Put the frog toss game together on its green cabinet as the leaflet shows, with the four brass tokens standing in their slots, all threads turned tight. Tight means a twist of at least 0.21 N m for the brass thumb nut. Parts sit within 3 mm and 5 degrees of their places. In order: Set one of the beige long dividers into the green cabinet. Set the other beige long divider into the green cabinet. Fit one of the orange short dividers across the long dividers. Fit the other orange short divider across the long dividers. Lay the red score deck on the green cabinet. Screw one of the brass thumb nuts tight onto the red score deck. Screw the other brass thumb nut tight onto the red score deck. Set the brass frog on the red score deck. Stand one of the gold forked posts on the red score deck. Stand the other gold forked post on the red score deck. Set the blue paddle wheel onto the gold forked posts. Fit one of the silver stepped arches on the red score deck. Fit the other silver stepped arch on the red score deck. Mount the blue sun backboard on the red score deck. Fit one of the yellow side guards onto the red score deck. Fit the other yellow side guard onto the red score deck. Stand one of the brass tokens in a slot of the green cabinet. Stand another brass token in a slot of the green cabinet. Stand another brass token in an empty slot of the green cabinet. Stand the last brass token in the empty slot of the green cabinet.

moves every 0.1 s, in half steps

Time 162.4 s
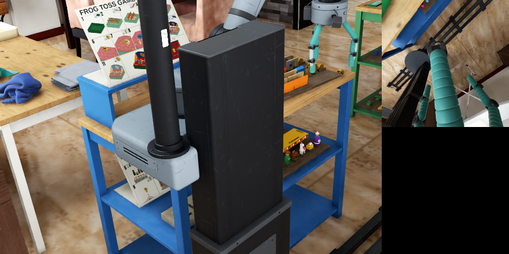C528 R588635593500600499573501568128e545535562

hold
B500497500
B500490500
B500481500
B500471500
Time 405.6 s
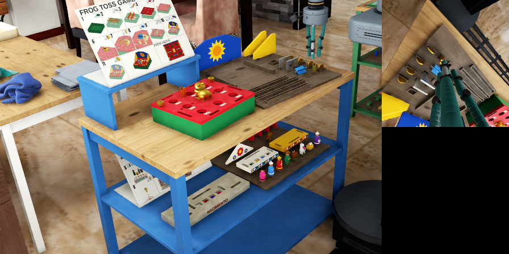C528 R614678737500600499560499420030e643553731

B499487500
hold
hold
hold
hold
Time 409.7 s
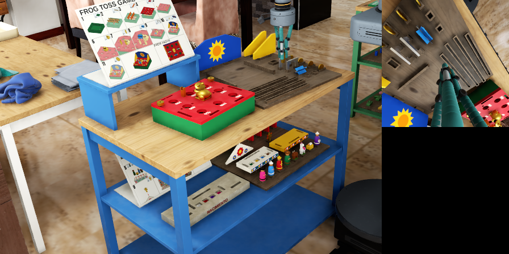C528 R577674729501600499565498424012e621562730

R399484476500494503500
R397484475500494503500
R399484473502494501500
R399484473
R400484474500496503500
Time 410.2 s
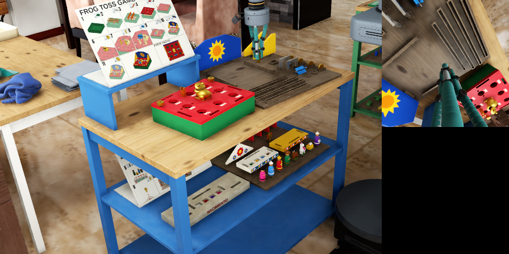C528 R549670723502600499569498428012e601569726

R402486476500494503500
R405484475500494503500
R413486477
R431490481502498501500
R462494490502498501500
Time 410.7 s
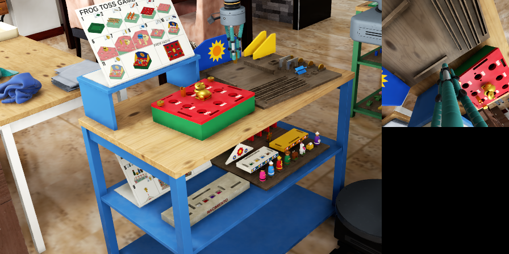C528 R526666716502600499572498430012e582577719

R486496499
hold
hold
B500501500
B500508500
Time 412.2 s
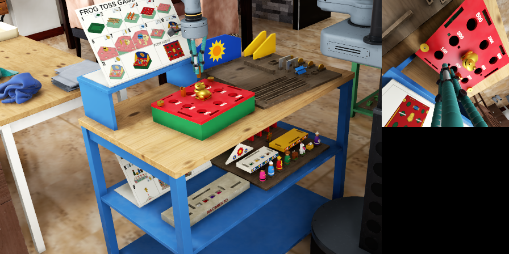C528 R487666682501600500572499431012e544578684

B501520500
R503498505499500502500
hold
hold
hold
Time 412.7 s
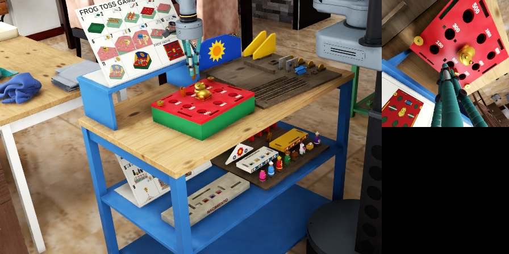C528 R484665680500600499572500431012e541577681

hold
hold
hold
hold
hold
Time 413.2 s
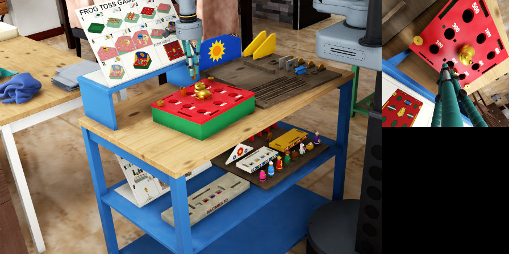C528 R484666679500600500572499431012e541578681

R500522497
R499544494
R499550494
R500540497
R500522500
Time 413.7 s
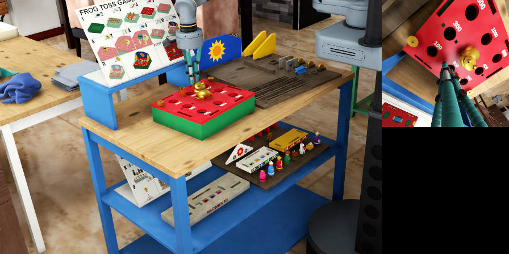C528 R484675678501600500572499431012e540583681

hold
hold
hold
hold
R502504504
R502506507503502500500
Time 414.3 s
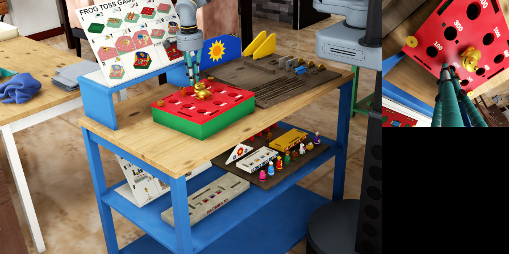C528 R484676679500600500572499431012e540584681

R503508505
R502508501
R500512500
R499514502
R499516502
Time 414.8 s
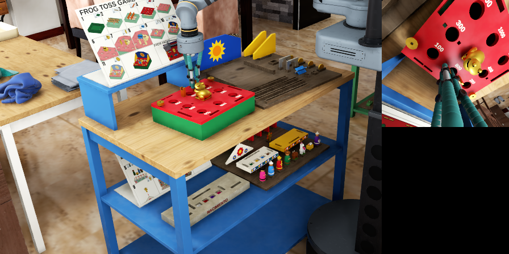C528 R484679679501600501572500430012e539585681

R500516500
R500510500
hold
hold
R500504500500500500514
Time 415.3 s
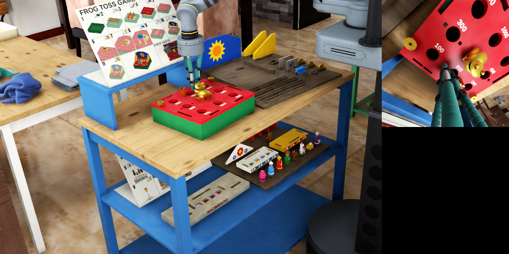C528 R484681679500600501572500430012e539587681

hold
hold
hold
R500498500
hold
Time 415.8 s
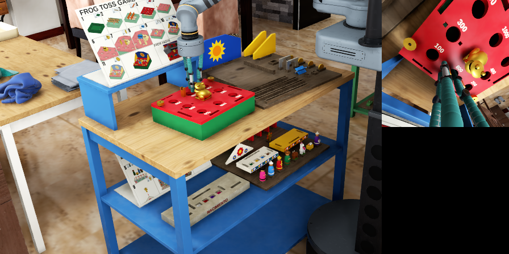C528 R484681679500600501572500430026e539587681

R500484500
R500456500
R512432507500498500500
R533424519500496500500
R558438533500494500500
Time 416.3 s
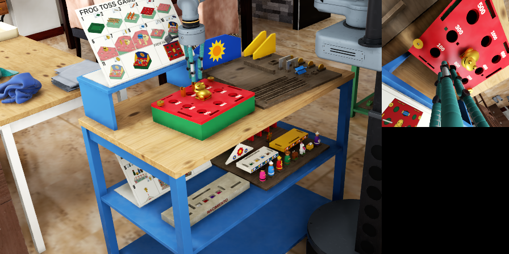C528 R487669681500600501573501431026e544577683

R581466546498494499500
R591492552500494497500
R595506555500492497500e572472542
R594510552500492497524e577476538
R596508553498492499500
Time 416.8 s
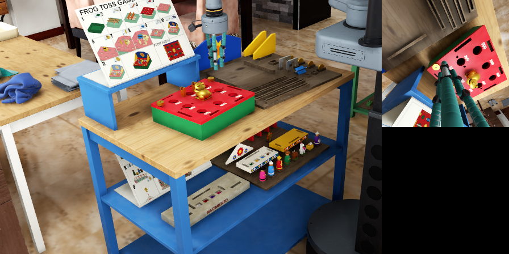C528 R510666694499600501577501436028e564566693

R594508552498492499500
R593510553500492497500
R593510553500494497500
R593510553498494499500
R595508555498492499500
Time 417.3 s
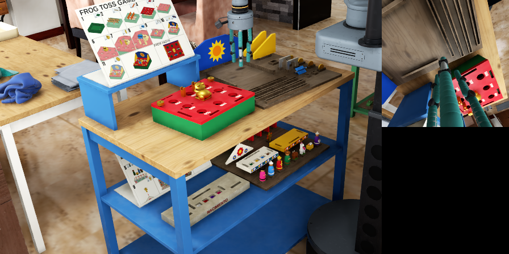C528 R536668708499600500581501442050e583558702

R595508555500492497500
R593510553500492497500
R593510553500492497500
R593508553500492500500
R593508553500492500500
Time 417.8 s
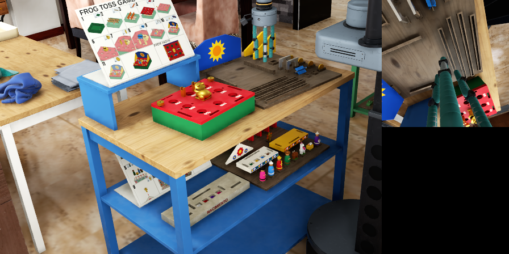C528 R561671723500600500586500449050e599553709

R595510555500492497500e560494527
R595510555500494497500
R593510553500494500500
R593508553500494500500
R593512553501492498500
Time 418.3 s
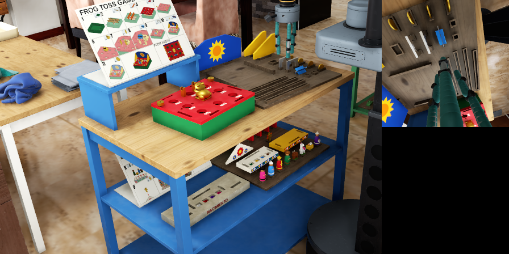C528 R586673737499600499589500455050e615551717

R593518553501492498500
R584530549500494497500
R569546539500496497500
R546554526501496498500
R520552513
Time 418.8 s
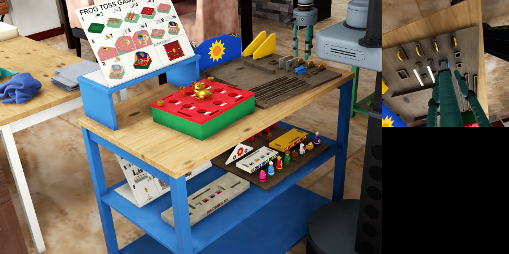C528 R606683748500600499592499460050e625557727

R505538504e498532509
hold
hold
hold
hold
